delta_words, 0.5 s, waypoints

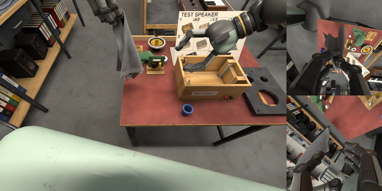R 142 292 339, -71 69 9, 49 58 -65, 52, tips 0 -35 145, 23 34 147, 0 34 147, -23 34 146. L -87 184 378, 24 97 2, -9 0 100, 0, tips 0 4 144, 23 9 142, 0 -12 149, -23 7 142. Base. Camera 1403, 0 85 53, 100 0 0

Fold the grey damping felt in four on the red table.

R left 2 down 6 near 7 tipnear 5 cw 10 tipleft 8 open 1t500500500i500500500m500500500r500500500 L right 3 away 7 ccw 11t500483490i500500499m500519492r500501499 B500500500
